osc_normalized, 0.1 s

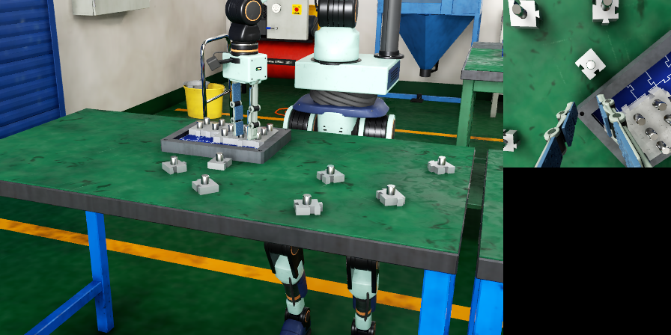R 475 -104 89, -1 0 -100, -42 -91 1, 37. Base. Camera 1763 445 480, -87 -36 -33, -38 92 0

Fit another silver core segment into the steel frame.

[0.113, 0.114, 0.000, 0.001, 0.012, 0.211, 0.46, 0.000, 0.000, 0.000]
